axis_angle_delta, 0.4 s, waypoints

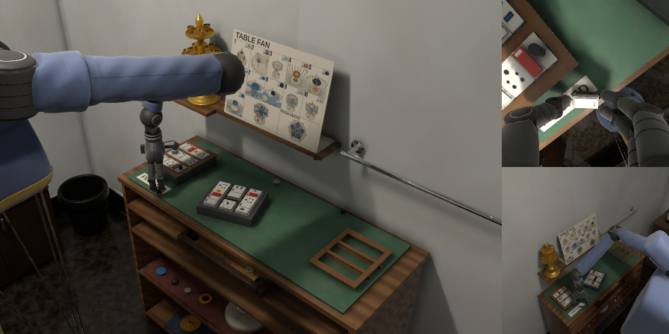R 633 20 51, -3 -2 -100, -70 -71 4, 51, tips 0 -37 177, 15 36 178, -15 36 178. Base. Camera -388 -1335 1238, 62 55 -56, 66 -75 -1

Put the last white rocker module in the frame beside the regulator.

position: 0.0 0.0 0.0; rotation: 0.27 0.02 -0.96 0.6; gripper: 2.5; thumb: 0.0 1.7 -0.4; index: 0.0 -1.5 -0.3; middle: 0.0 -1.5 -0.3
base: 0.0 0.0 0.0
